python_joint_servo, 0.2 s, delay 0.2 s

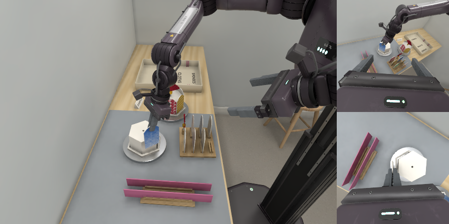R joints 81 51 -106 92 -52 -14 -65, 550 -255 189, 28 6 -96, 21 -98 0, 2. L joints 38 45 -36 144 -65 -22 -75, 364 -25 451, 35 -77 -54, -84 -51 19, 110. Torso joints 892. Base. Camera 686 308 757, -26 -72 -65, -94 33 1
right.servo_j([1.414, 0.898, -1.851, 1.600, -0.900, -0.244, -1.140])
right.gripper.move(0.002)
left.servo_j([0.666, 0.788, -0.620, 2.514, -1.143, -0.385, -1.318])
left.gripper.move(0.110)
torso.move(0.892)
base.move(0.000, 0.000, 0.000)

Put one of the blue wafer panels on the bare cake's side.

right.servo_j([1.327, 0.852, -1.864, 1.504, -0.808, -0.273, -1.124])
right.gripper.move(0.000)
left.servo_j([0.664, 0.789, -0.619, 2.515, -1.142, -0.384, -1.318])
